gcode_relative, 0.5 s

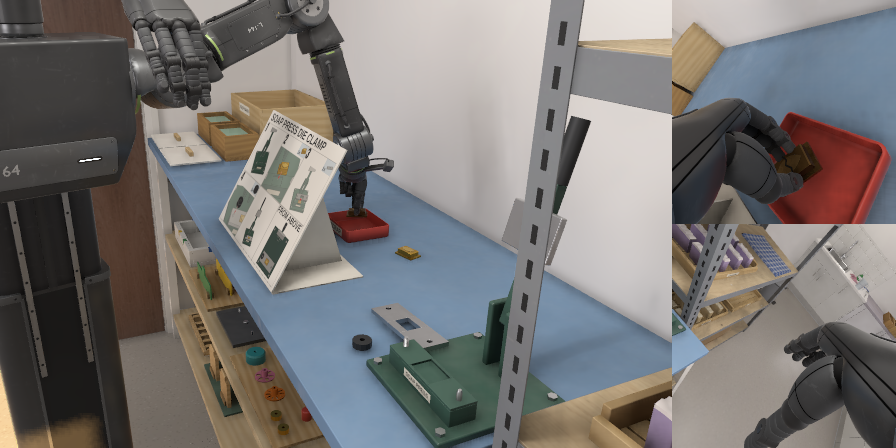R 469 74 432, 0 0 -100, 100 0 0, 81, tips 13 -10 103, 18 89 104, 3 90 105, -11 90 102, -24 88 86. L 57 655 59, 0 0 -100, 76 -65 0, 18, tips 10 -22 104, 18 -52 105, 3 -53 106, -8 -36 48, -18 -35 43. Base. Camera 1084 -178 532, -75 56 -36, 60 80 1

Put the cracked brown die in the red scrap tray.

T1 G91 G1 X0.3 Y0.0 Z-0.1
T2 G91 G1 X-0.5 Y1.5 Z-7.1 A0.6 B-0.2 C0.0 S3.1
